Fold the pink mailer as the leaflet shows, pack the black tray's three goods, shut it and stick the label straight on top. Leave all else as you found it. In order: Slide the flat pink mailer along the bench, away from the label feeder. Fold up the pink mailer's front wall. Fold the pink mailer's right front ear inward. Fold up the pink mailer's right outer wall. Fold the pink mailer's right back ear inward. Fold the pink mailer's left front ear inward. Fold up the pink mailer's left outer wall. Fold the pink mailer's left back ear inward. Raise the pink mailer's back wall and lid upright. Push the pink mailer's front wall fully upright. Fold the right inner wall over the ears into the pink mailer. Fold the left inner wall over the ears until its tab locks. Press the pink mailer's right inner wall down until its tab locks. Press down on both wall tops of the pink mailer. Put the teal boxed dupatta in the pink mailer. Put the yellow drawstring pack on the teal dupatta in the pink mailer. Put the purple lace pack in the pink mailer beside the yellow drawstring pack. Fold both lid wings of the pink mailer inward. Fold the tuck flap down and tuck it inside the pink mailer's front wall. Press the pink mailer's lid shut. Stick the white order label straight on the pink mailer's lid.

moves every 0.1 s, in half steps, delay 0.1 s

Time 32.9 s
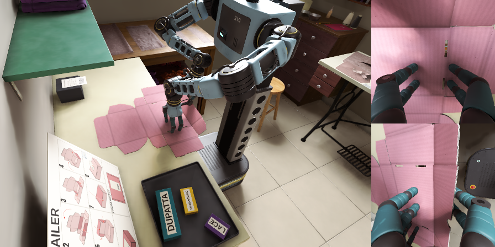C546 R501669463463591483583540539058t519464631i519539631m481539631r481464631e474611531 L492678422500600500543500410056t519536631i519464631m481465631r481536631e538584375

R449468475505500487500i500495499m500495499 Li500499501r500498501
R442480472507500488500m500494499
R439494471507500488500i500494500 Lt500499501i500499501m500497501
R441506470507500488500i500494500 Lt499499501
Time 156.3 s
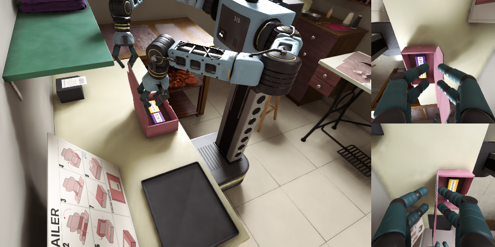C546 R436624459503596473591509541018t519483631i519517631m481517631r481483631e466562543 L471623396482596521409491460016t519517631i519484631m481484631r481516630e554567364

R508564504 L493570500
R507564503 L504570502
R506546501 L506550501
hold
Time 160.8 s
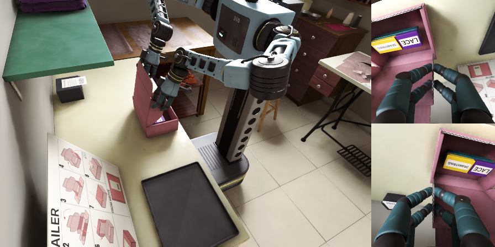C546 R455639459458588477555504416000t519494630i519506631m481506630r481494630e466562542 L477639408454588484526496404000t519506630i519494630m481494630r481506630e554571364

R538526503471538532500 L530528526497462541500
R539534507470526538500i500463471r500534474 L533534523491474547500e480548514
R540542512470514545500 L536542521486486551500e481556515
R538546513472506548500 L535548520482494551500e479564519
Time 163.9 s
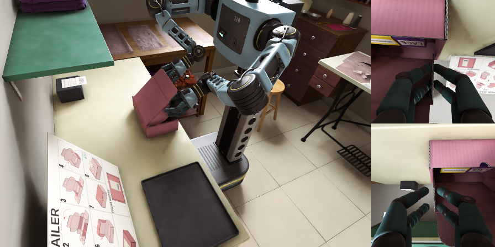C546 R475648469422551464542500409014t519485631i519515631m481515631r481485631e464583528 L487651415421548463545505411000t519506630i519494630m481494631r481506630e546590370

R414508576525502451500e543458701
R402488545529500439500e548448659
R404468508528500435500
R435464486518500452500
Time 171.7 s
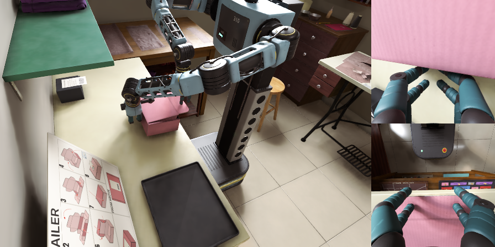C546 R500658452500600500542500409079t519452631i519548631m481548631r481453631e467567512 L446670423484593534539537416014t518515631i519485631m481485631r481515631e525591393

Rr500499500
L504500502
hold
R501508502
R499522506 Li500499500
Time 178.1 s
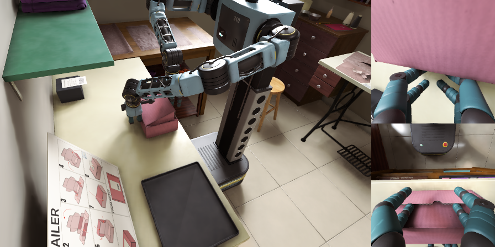C546 R488661447500600500543500410079t519452631i519548631m481548631r481452631e467571512 L446671424484593534539537416014t519515631i519485631m481485631r481515631e525592394

hold
R501500502t500506500i500494500m500494500r500506500 L504496502t500501500
R513496505t500512500i500488500m500488500r500513500 L497486499
R522492519t500512500i500488500r500513501 L491472497
R508488550t500512500i500488500m500488500r500513500e492484537 L491438497
R484488586t500512500i500488500m500488500r500512500e487476572 L499416498498504501500
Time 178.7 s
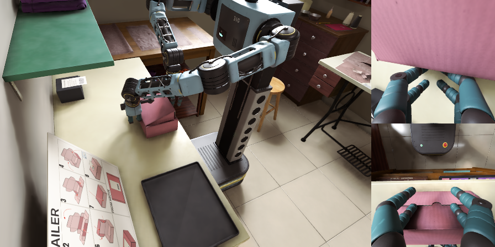C546 R490661448500600500542500409061t519462631i519539631m481541631r481461631e466570512 L445669423485593534539537416015t519516631i519485632m481485631r481515631e525591394

R461490609502498503500t500512500i500488500m500488500r500512500 L518420505492528503500t500499500
R455490618505494507500t500511500i500488500m500488500r500512500 L536444514486556505500i500500499e501462484
R455490618509482520500t500506500i500495500m500493500r500505500 L548466518480576506500e500470490
R455490615514470534500t500503500i500495500m500494500r500505500e503478575 L556476518478584507500e500470490
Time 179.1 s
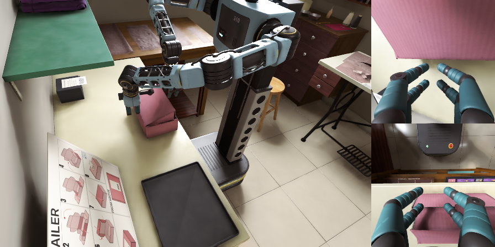C546 R485659464498600500544501410034t519476631i519526631m481528631r481474631e464566527 L447657424487594532526535410015t519515631i519484632m481485631r481515631e526584390

R448492608519462545500t500503499i500496499m500496499r500503499e504502570 L557478519478586507500
R436492597521460549500t500508498i500488497m500489497r500511497e503522575 L557480519478588507500
R414496573520458550500t500501500i500499500m500498500r500501500e505544571 L556482522478588507500
R396498547520458550500t500498501e505550557 L557486524477586506500
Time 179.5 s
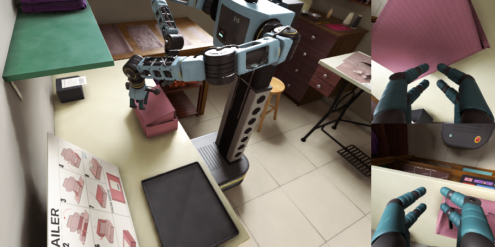C546 R475657483476597505558519421023t519481631i519520630m481521631r481480630e465565541 L456653427497597524477522405014t519515631i519485631m481485631r481515631e526578387

R385502523520458550500t500496501e506558540 L557488526477586506500
R380502509521458551500e504550527 L558490528477586506500
R380504505519458552500e507548524 L558492528478586507500e498488501
R380502502519458552500e508546526 L557496526478580507500e498478504
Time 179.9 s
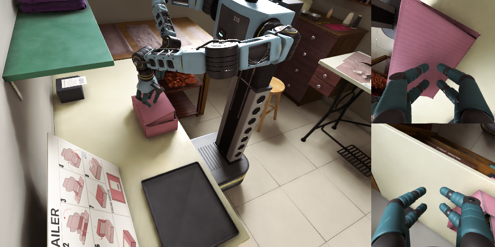C546 R456658489448585506567544440025t519479631i519521631m481521631r481479631e466573550 L465651431502599510432508427014t519515631i519485631m481485631r481515631e527574387

R380502502518458551500e512548528 L544514521486556505500
R379504503518458551500e513544525 L528534512
R376504503518458551500e513538525 L515548507
R376506503518456551500e512534521 L511554502500502500500
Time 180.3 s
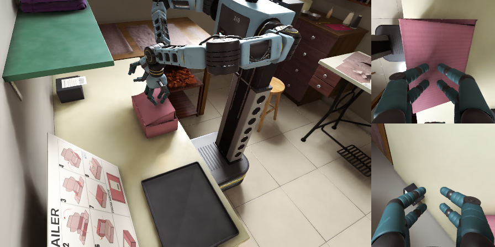C546 R434658489426567498562568462026t519479631i519521631m481521631r481479631e468581554 L473653435500600500410500457014t519515631i519485631m481485631r481515631e527571387

R376504503518456551500e512536518 L508548502
R377504504518456551500 L510540500
R377504504518456551500 L511526505
R376506500518456551500e503540483 L513514505
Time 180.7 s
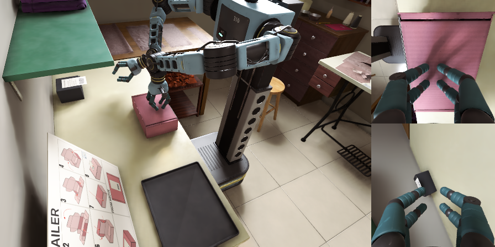C546 R412659489412544483546587484026t519479631i519521631m481521631r481479631e470587557 L474661435500600500409500458014t519515631i519485631m481485631r481515631e526575388

R379516490518456551500 L519512506
R388524482517460546500 L519514506
R426522480513472533500 L516514506r500498499
R465510488507484517500 Lt500497499i500501500m500501500r500497499
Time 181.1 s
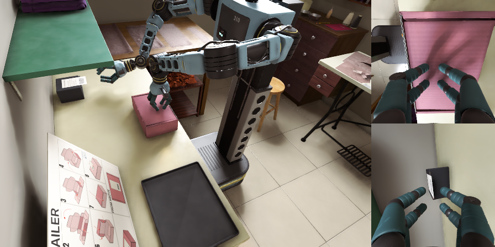C546 R390660488409519464520598502026t519479631i519521631m481521631r481479631e469594552 L475661436498600499409498458017t519518632i519485631m481485631r481517632e526575388

Lt500493498i500507498m500507498r500491497
Lt500487496i500513495m500514494r500486494
R502498499 Lt500482493i500520490m500521489r500479490
Lt500484494i500518491m500519490r500482491
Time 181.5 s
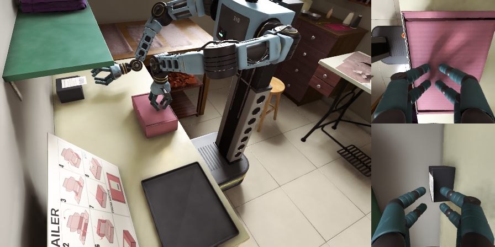C546 R386662486410514458513599506026t519479631i519521631m481521631r481479631e469597548 L476662436498600499409498458010t519516630i519490629m481491629r481509629e526575388

R498498494t500505500i500495500m500495500r500504500 L504502499t500506504i500489505m500491504r500509504
R481500486 L504482499i500488505
R460502477t500505500i500495500m500495500r500504500 L501460497m500491503
R444504468t500503499i500496499m500495499r500504499 L475444478t500506502
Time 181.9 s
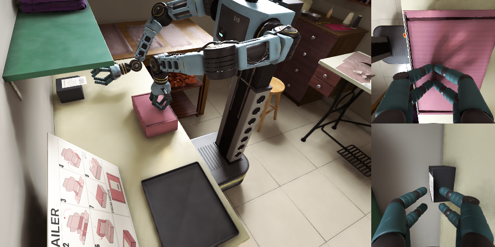C546 R385662485410514458513599506019t519482631i519518631m481518631r481481631e469598547 L477662437500600499409499458004t519511630i519491629m481490630r481510629e526575387

R443506466t500510496i500485494m500485494r500515494 L449440457t500502500
R461502476500502500500t500503499i500496499m500495499r500504499 L429444442t500500499r500501500e496484508
R481500486t500507498i500490496m500489496r500510497 L429448442
Rt500495502i500507503m500507503r500494503 L450462459
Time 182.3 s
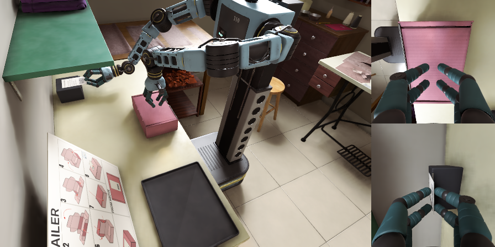C546 R375663480411514458512599506002t519490629i519508628m481508628r481491628e470603536 L469653431500600500409500458015t519516631i519485631m481485631r481515631e527572387

hold
Rm500509503r500492503
Rm500505501r500496501 L502498499
Rm500502500 L502500499
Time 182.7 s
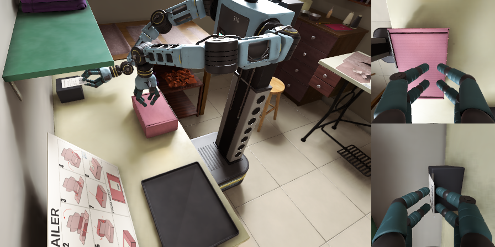C546 R374663480410514458513599505012t519486631i519514631m481513631r481486631e470603535 L463648426500600500409500458014t519515631i519485631m481485631r481515631e526571388

hold
Rt500504500i500495500m500495500r500505500
hold
Rt500504500i500495500
Rt500504500i500495500m500495500r500505500
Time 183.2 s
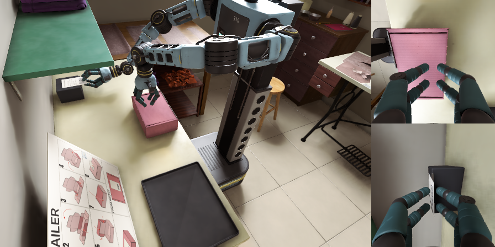C546 R374663480410514458513599506008t519488631i519512631m481512631r481487631e470603535 L463648426500600500409500458014t519515631i519485631m481485631r481515631e526571388

Rt500504500i500495500m500495500r500505500
Rt500504500i500495500m500495500
Rt500504500i500496500m500496500r500505500
Rt500502499i500496498m500497498r500503498
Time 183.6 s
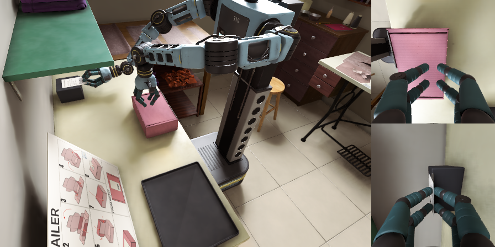C546 R374663480410514458513599506000t519492631i519507631m481507631r481492631e470603535 L463648426500600500409500458014t519515631i519485631m481485631r481515631e526571388

Rt500505497i500491495m500491495r500509495
Rt500509495i500485492m500485492r500515492
Ri500485492
hold
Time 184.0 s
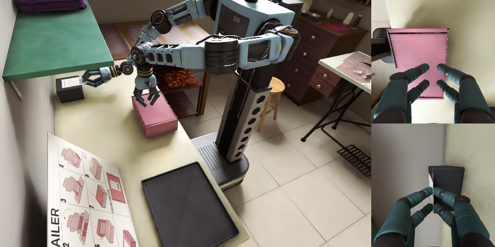C546 R374663480410514458513599505000t519493630i519506630m481506630r481493630e470603535 L463648426500600500409500458014t519515631i519485631m481485631r481515631e526571388

R506494501
R506482501
R506464501
R509430499e484448537
